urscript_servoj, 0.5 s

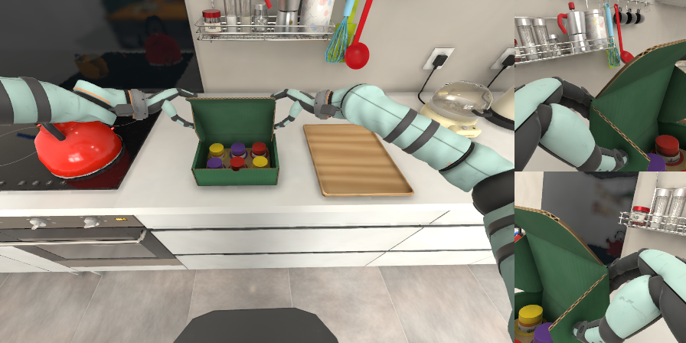R joints 66 55 -47 96 107 -36 29, 578 -56 1080, -2 73 -69, 83 39 39, 43, tips 12 12 104, 18 67 105, 3 67 105. L joints 114 70 -122 93 32 32 96, 578 140 1084, -3 -73 -68, -83 40 -39, 42, tips 12 -12 104, 17 -67 105, 4 -67 105. Torso joints 242. Base. Head -2 42. Camera 143 -2 1365, 65 -2 -76, -3 -100 0
servoj([1.1575, 0.9675, -0.8129, 1.6698, 1.8717, -0.6244, 0.5126]) # right
rq_move(120) # right
set_thumb([0.012, 0.012, 0.104]) # right
set_index([0.018, 0.067, 0.105]) # right
set_middle([0.003, 0.067, 0.105]) # right
servoj([1.9830, 1.2212, -2.1232, 1.6224, 0.5523, 0.5628, 1.6704]) # left
rq_move(121) # left
set_thumb([0.012, -0.012, 0.104]) # left
set_index([0.017, -0.067, 0.105]) # left
set_middle([0.004, -0.067, 0.105]) # left
set_torso([0.242])
set_base([0.000, 0.000, 0.0000])
set_head([-0.0298, 0.7281])

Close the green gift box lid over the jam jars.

servoj([1.0404, 1.0065, -0.8373, 1.7690, 1.7956, -0.5178, 0.4790]) # right
rq_move(121) # right
set_thumb([0.013, 0.012, 0.105]) # right
servoj([1.8305, 1.2812, -2.0351, 1.7186, 0.6072, 0.5084, 1.5180]) # left
set_thumb([0.014, -0.012, 0.104]) # left
set_index([0.018, -0.067, 0.105]) # left
set_base([0.000, 0.000, 0.0002])
